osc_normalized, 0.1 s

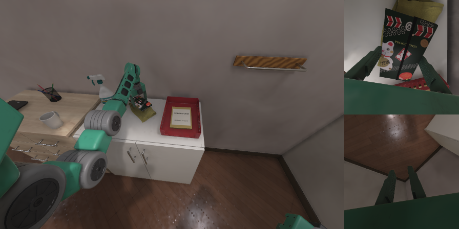R 541 -110 250, 20 4 -98, -21 98 0, 30. L 340 776 211, 0 0 -100, 95 32 0, 94. Base. Head 62 46. Camera 238 71 764, 33 62 -72, 88 -47 0

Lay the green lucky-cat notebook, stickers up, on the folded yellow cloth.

[0.000, 0.000, 0.000, 0.000, 0.000, 0.000, 0.42, 0.004, 0.009, -0.032, -0.001, 0.001, -0.051, -0.63, 0.000, 0.000, 0.000, 0.000, 0.000]
